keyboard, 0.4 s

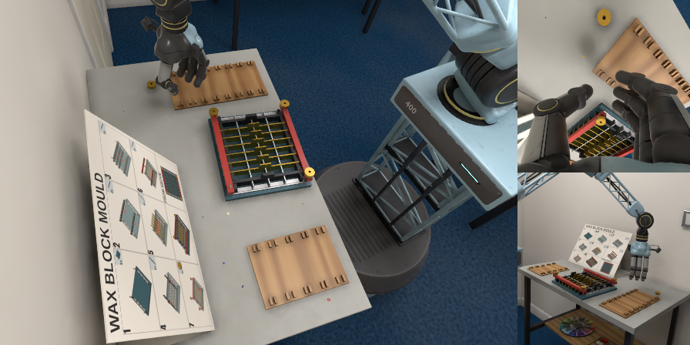R -131 711 695, 1 100 0, 56 -1 83, 35, tips 0 -31 176, 30 28 178, 0 27 178, -30 28 178. Camera 1610, 10 86 51, 99 -11 0

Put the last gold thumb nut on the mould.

> a62 w43 q37 x1 thumb 0 -1 0 ring 0 0 1
